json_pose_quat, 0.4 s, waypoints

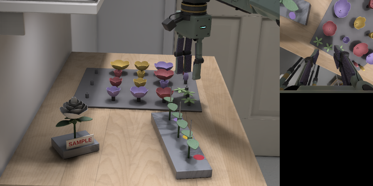R 579 -7 940, -1 0 -100, 51 -86 0, 46. Base. Camera 702 1134 1327, 0 -93 -37, -100 -1 3
{"arm": {"position": [0.579, -0.007, 0.940], "rotation": [0.001, -0.965, -0.263, 0.002], "gripper": 0.046}, "base": [0.000, 0.000, 0.000]}

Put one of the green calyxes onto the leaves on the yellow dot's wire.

{"arm": {"position": [0.578, -0.018, 0.917], "rotation": [0.002, -0.955, -0.296, 0.003]}}
